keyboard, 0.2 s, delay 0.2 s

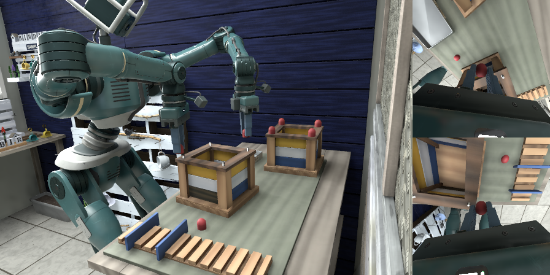R -93 253 826, 1 100 0, -24 0 -97, 24. L 117 253 963, 0 100 1, 26 0 -97, 24. Base. Camera 451, -2 27 96, 100 6 0

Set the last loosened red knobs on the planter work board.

R> a3 f1 s11 e23 x8 L> d1 f32 w12 e23 x8
